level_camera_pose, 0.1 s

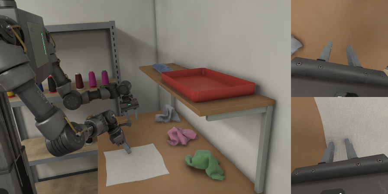R -129 575 954, 42 90 9, 21 -1 -98, 30. L -114 510 1199, 14 99 4, -97 14 -21, 40. Base. Camera 592, -2 30 95, 100 7 0
R468644489542590509521499402030 L471627550514599504403514479040 B500500500

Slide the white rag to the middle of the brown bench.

R467644494542590509522500402030 L472627550
